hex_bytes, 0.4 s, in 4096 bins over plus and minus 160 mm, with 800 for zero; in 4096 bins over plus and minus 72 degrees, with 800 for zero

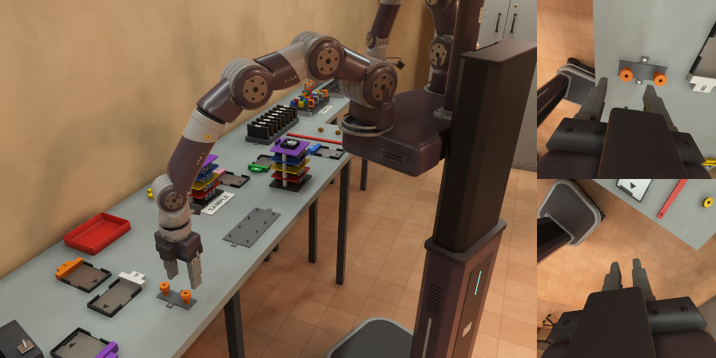R 361 536 1577, 0 100 0, -20 0 98, 21. L -218 677 805, 1 100 1, -86 0 51, 59. Base. Camera 1604, -2 47 88, 100 4 0

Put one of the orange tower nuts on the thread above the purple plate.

7FC802801800800800C778337FA8507FF7FA80E604800800800
